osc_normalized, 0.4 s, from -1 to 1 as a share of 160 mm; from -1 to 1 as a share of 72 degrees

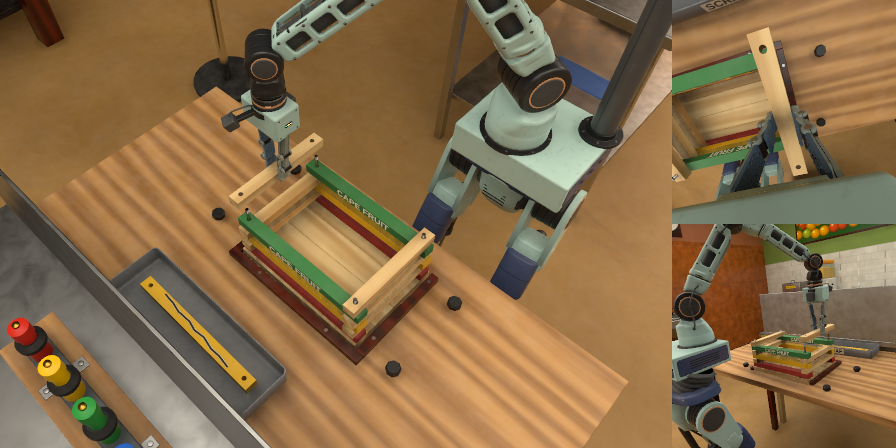R 428 -308 210, 1 -1 -100, -1 -100 1, 27. Base. Camera 940 347 1154, -42 -40 -81, -68 73 -1

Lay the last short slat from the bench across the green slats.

[0.001, 0.056, -0.052, 0.000, 0.000, 0.000, 1.00, 0.000, 0.000, 0.000]
